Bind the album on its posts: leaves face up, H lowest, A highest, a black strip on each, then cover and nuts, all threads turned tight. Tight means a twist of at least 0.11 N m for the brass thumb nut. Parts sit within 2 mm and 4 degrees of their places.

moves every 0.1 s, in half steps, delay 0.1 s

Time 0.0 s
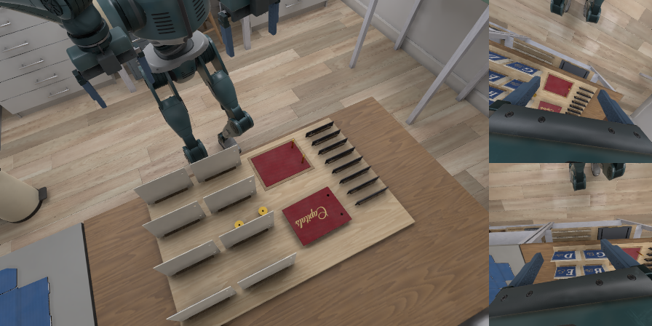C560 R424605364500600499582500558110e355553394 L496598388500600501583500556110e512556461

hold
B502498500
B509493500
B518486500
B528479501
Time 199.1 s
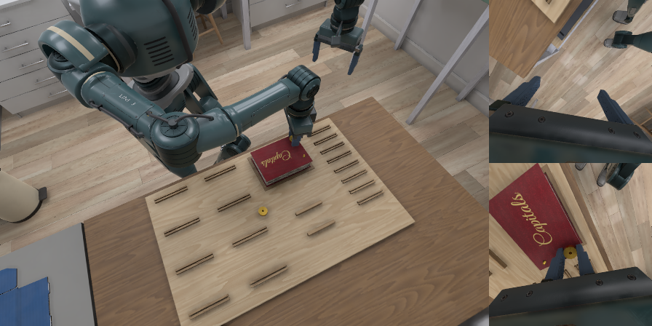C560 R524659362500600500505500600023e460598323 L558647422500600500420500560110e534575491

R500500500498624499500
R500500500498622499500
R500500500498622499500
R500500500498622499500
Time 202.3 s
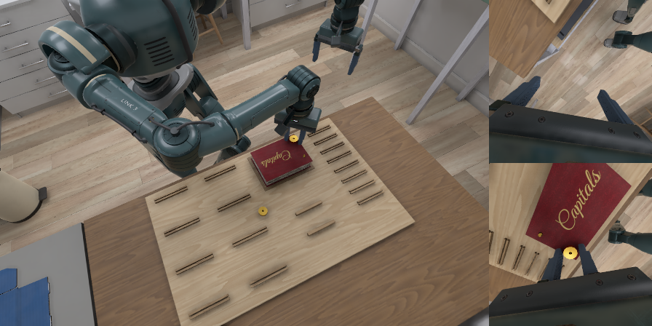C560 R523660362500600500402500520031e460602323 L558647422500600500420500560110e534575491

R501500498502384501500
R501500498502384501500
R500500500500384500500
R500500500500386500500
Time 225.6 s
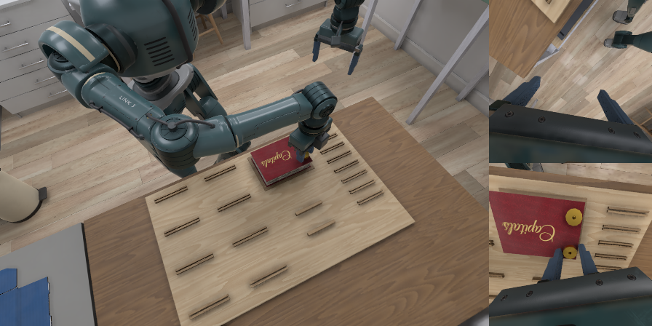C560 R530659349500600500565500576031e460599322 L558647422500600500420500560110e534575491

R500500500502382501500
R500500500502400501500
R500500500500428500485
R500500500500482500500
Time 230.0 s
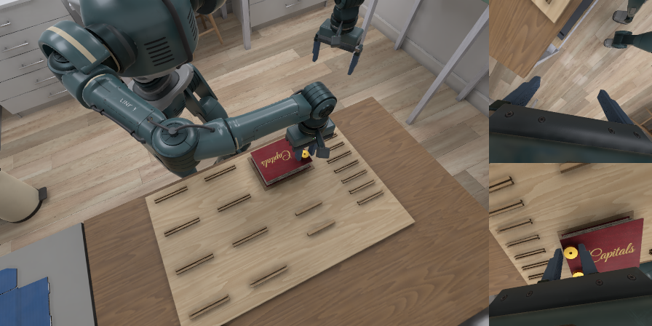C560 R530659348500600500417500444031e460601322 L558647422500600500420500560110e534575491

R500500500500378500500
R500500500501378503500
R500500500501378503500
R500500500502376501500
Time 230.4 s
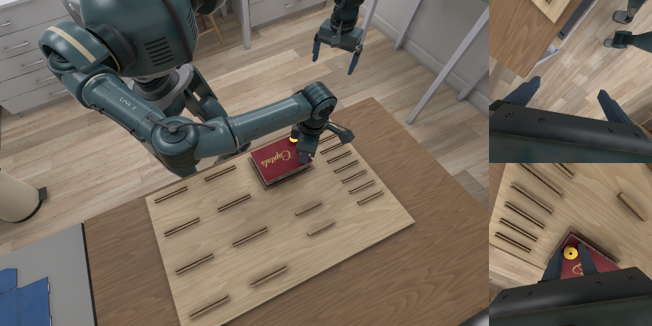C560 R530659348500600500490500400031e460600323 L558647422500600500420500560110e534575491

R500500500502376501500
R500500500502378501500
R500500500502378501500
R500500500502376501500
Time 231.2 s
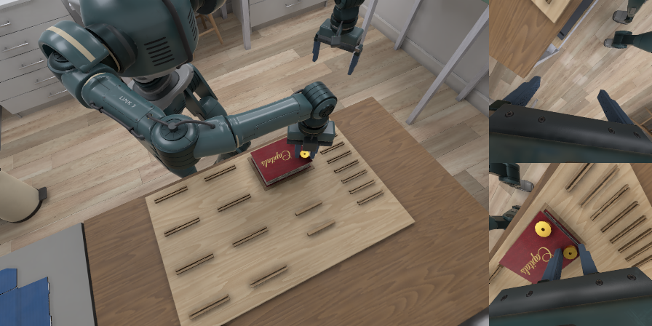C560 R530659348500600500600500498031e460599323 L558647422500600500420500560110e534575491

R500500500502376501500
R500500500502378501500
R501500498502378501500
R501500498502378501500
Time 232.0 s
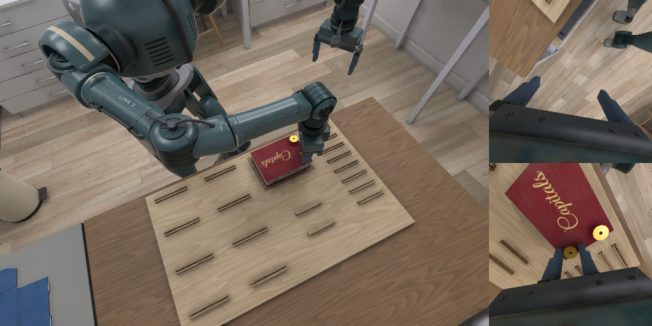C560 R530659348500600500489500599026e460598322 L558647422500600500420500560110e534575491

R500500500500538500500
R500500500500584500500
R500500500498610499500
R500500500498622499500
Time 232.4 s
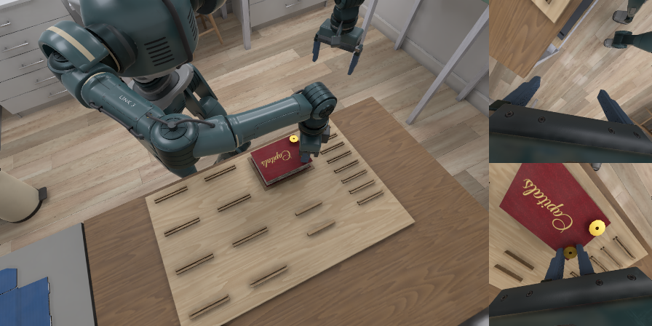C560 R530659348500600500526500596024e460599322 L558647422500600500420500560110e534575491

R500500500498624499500
R500500500498624499500
R500500500498622499500
R502500501498622499500
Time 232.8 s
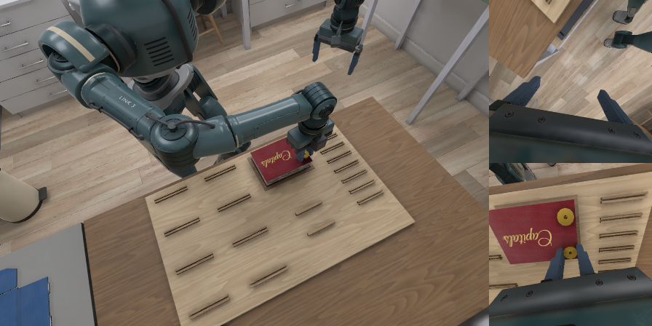C560 R530659348500600500591500541024e460599322 L558647422500600500420500560110e534575491

R502500501498624499500
R502500501499624497500
R502500501499622497500
R502500501499622497500
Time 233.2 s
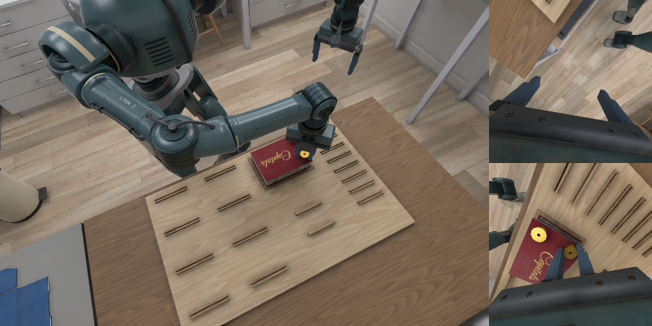C560 R530659348499600500590500456024e460599323 L558647422500600500420500560110e534575491

R502500501498624499500
R503500502497624498500
R504500501497624498500
R504500501498622496500
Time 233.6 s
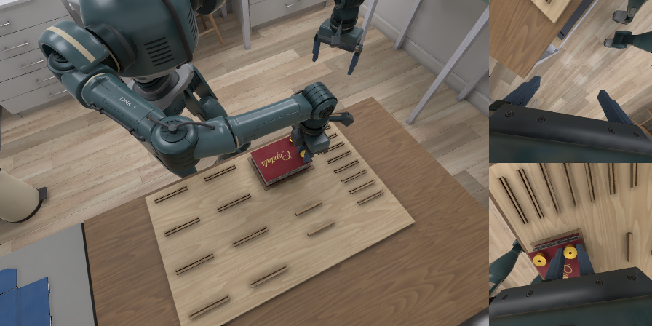C560 R529659348499600500513500401024e460600323 L558647422500600500420500560110e534575491

R503500499498622496500
R503500499497624498500
R503500499498624499500
R503500499498624499500
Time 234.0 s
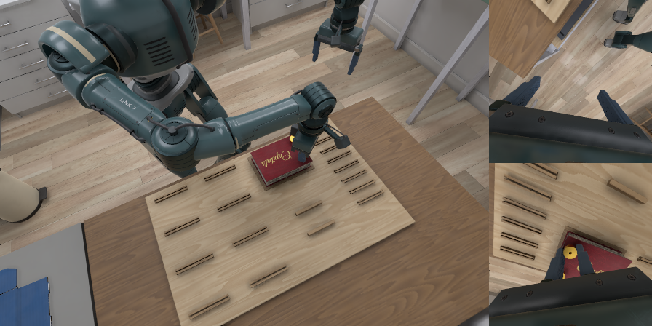C560 R530659349500600500440500420024e460601322 L558647422500600500420500560110e534575491

R503500499498622499500
R503500499498622499500
R503500499498624499500
R501500498498624499500
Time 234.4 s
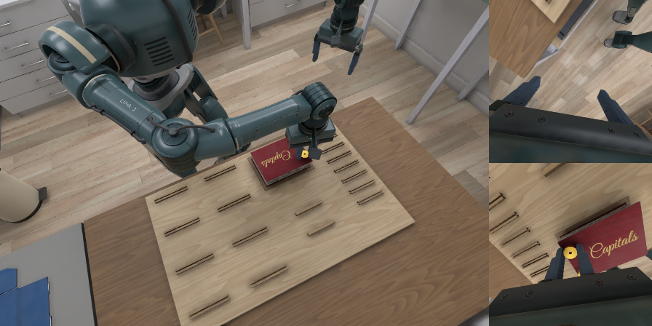C560 R530659349500600501400500495024e460602323 L558647422500600500420500560110e534575491

R501500498498620499500
R501500498498602499500
R501500498498576499500
R500500500498542499500
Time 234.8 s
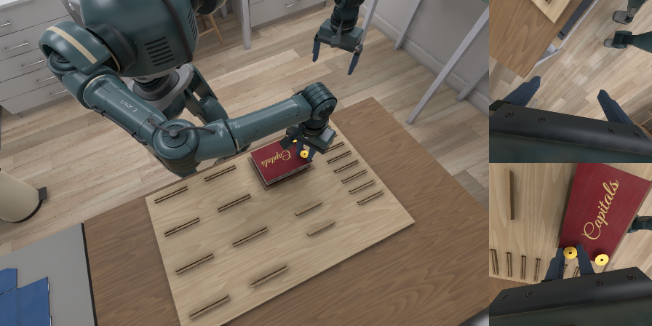C560 R530659348500600501429499570024e460603323 L558647422500600500420500560110e534575491

R500500500498516499500
hold
hold
R500500500500474500510
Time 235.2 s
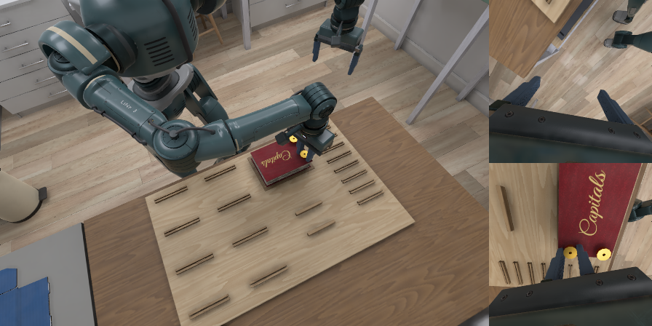C560 R530659348500600500434500575024e460603323 L558647422500600500420500560110e534575491

R500500500500446500507
R500500500500416500500
R500500500500396500500
R501500498500388500500
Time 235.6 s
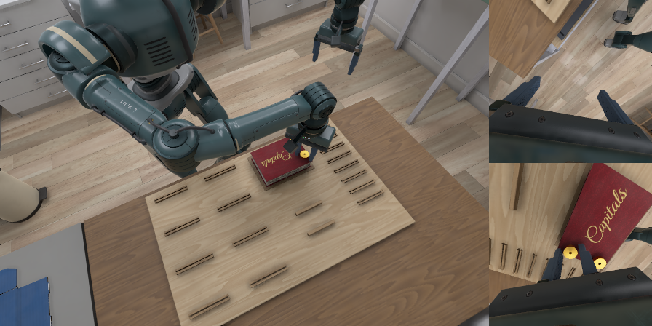C560 R530659348500600500408500540031e460603323 L558647422500600500420500560110e534575491

R500500500502384501500
R500500500502384501500
R500500500500384500500
R500500500500384500500
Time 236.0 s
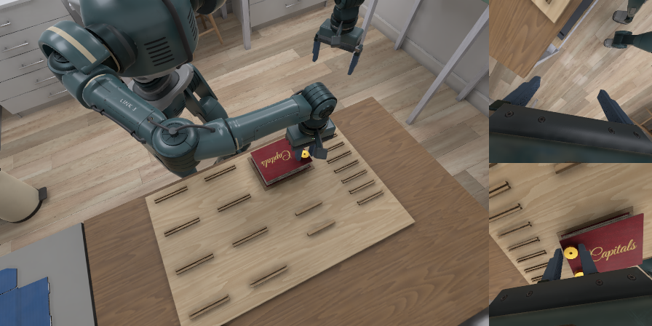C560 R530659348500600500408500460031e460602323 L558647422500600500420500560110e534575491

R500500500501384503500
R500500500502384501500
R500498500502384501500
R500500500500384500500
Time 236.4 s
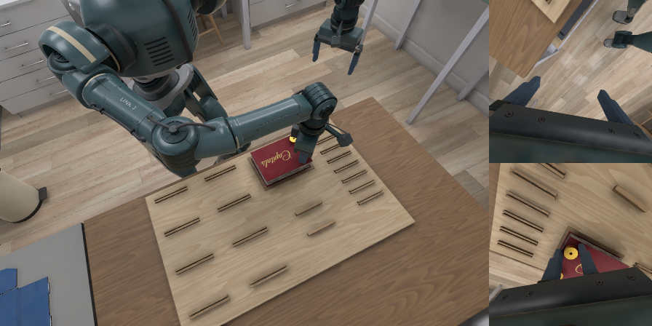C560 R530659348500600500478500403031e460601322 L558647422500600500420500560110e534575491

R500500500500384500500
R500500500502384501500
R500500500502386501500
R500500500502384501500
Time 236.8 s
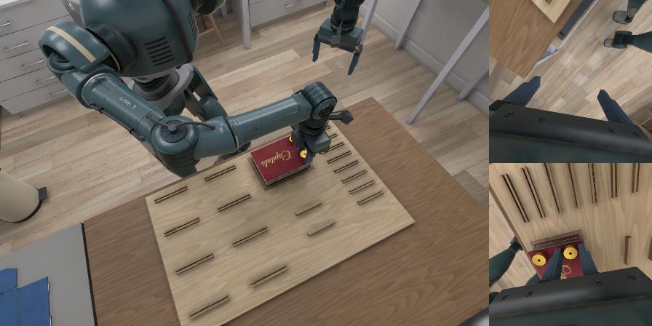C560 R530659348500600500548500412031e460600322 L558647422500600500420500560110e534575491

R500500500502384501500
R501500498502384501500
R500500500502388501500
R500500500500404500500
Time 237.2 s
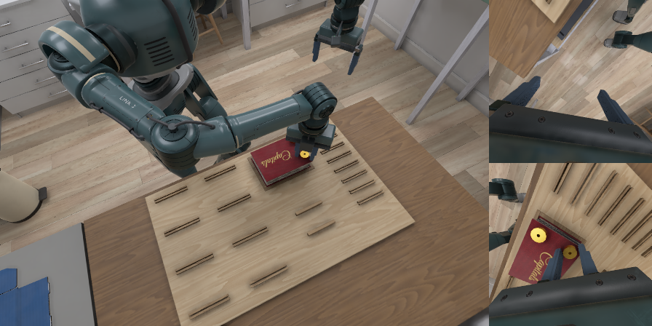C560 R530659348500600500597500476031e460599322 L558647422500600500420500560110e534575491

R500500500500432500485
R500500500500484500500
R500500500500534500500
R502500501500574500500
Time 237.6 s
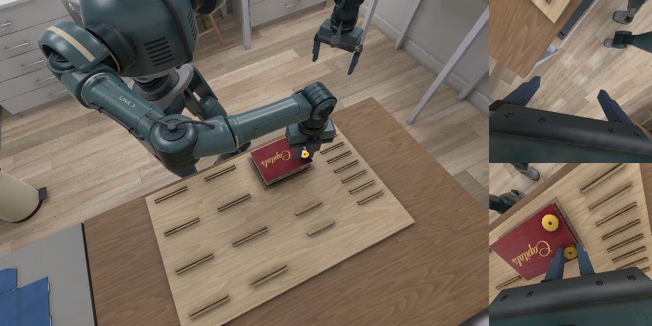C560 R530659348500600500600500508024e460599322 L558647422500600500420500560110e534575491

R502500501498598499500
R502500501498608499500
R502500501499610497490
R502500501499610497500
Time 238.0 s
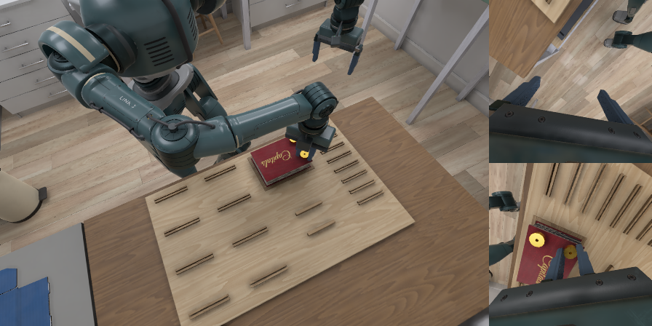C560 R530659348500600500576500435023e460600323 L558647422500600500420500560110e534575491

R502500501498610499500
R502500501498610499500
R502500501498610499500
R502500501499608497500
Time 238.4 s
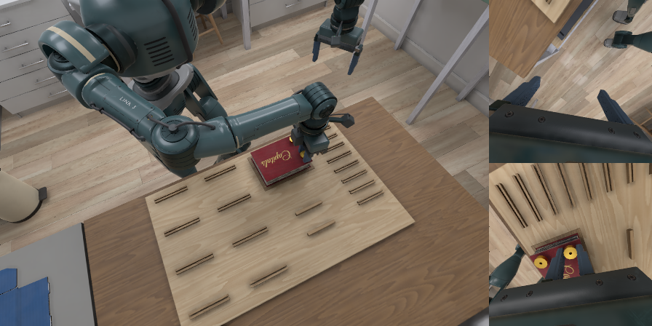C560 R530660348499600500508500400023e460600323 L558647422500600500420500560110e534575491

R500500500498608499500
R500500500498608499500
R502500501498610499500
R502500501498610499500
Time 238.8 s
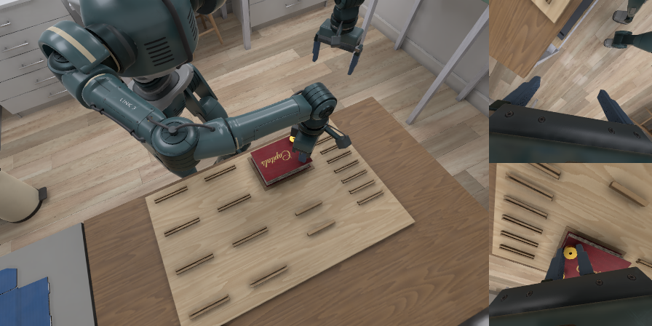C560 R530660348500600501444500417023e460601322 L558647422500600500420500560110e534575491

R502500501498606499500
R502500501498590499500
R502500501498570499500
R502500501500542500500
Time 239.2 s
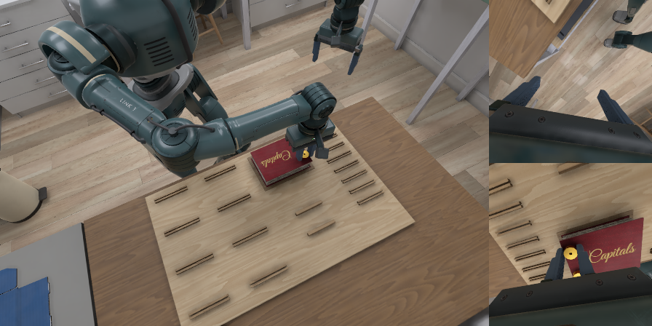C560 R530660348500600500404500471024e460601322 L558647421500600500420500560110e534575491

hold
hold
hold
R502500501500516500500
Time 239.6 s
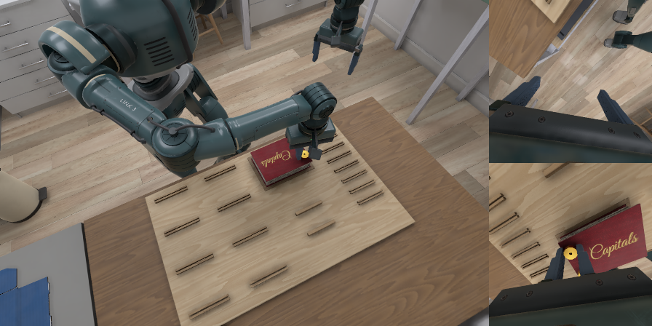C560 R530660348500600500401500483024e460602323 L558647422500600500420500560110e534575491

R502500501500530500500
R502500501500536500500
R502500501498534499500
R502500501498522499500
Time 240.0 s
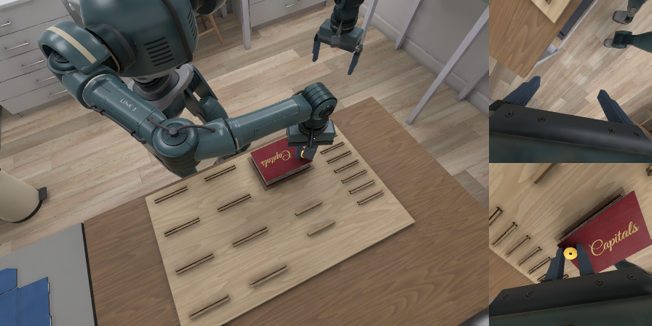C560 R530660348500600500400500506023e460602323 L558647422500600500420500560110e534575491

hold
R502500501
hold
R502500501501500498537
R502498501
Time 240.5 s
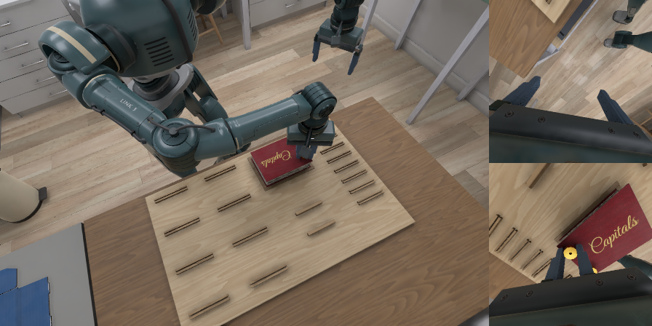C560 R530660348500600500400500509023e460602323 L558647422500600500420500560110e534575491

R500494500
R500474500
R498450499
R491428496
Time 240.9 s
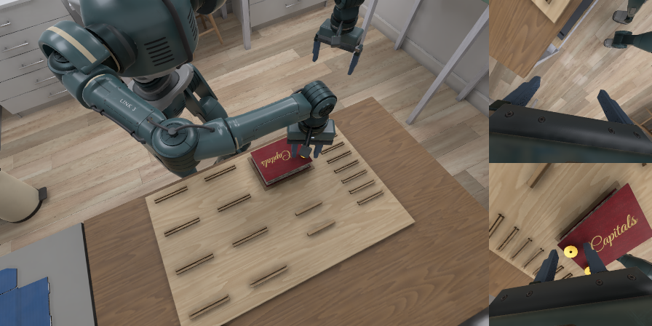C560 R530657348500600500400500509053e460601322 L558647422500600500420500560110e534575492

R478418490
R451422476
R423436464501500503500
R406458457
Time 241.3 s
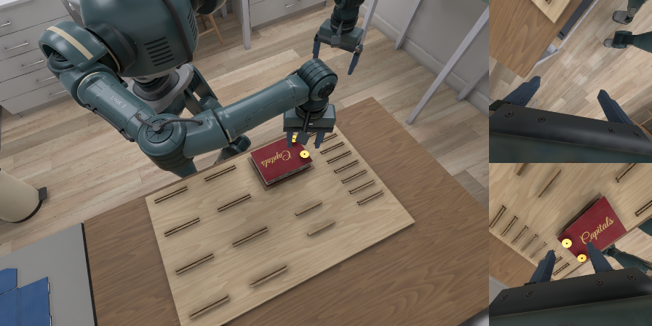C560 R525642346501600500400501509060e456593317 L558647422500600500420500560110e534575491

R407474458
R429486469
R456492482
R481498492
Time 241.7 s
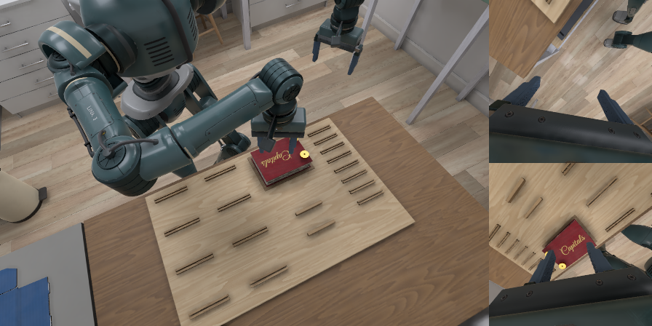C560 R506635338500600500400500509060e440591304 L558647421500600500420500560110e534575491

hold
hold
hold
hold
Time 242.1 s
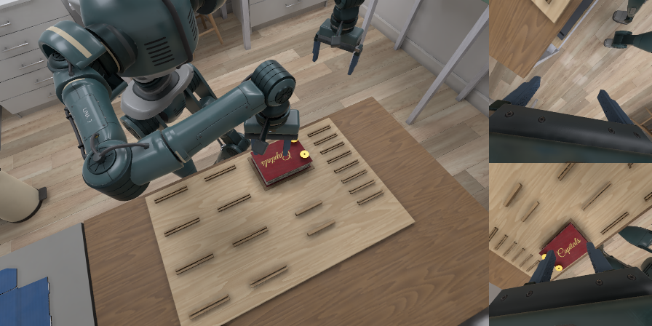C560 R505634337500600500400500509060e439591304 L558647422500600500420500560110e534575491

hold
hold
hold
hold
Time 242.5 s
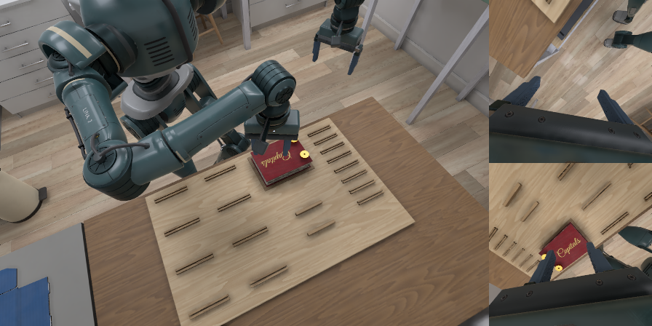C560 R505635337500600500400500509060e439591304 L558647422500600500420500560110e534575491

hold
hold
hold
hold
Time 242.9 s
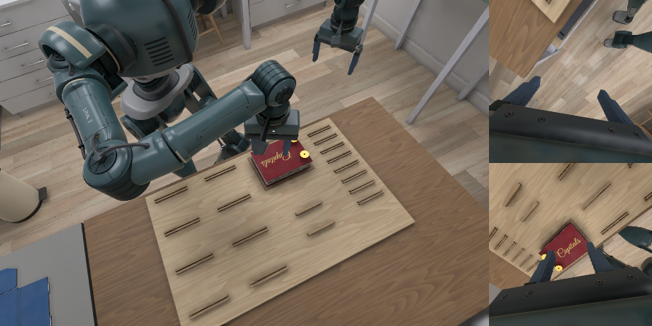C560 R505635337500600500400500509060e439591304 L558647422500600500420500560110e534575491

done
